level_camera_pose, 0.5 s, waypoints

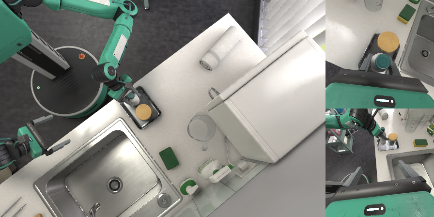R -400 895 43, 61 66 45, 63 -5 -78, 110. L -130 1051 191, 48 80 -35, -59 0 -81, 46. Camera 1162, 0 99 14, 100 0 0
R400724261561566545563495422110 L467763298548580465441500419046

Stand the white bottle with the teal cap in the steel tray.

L465771295548580464441500420043
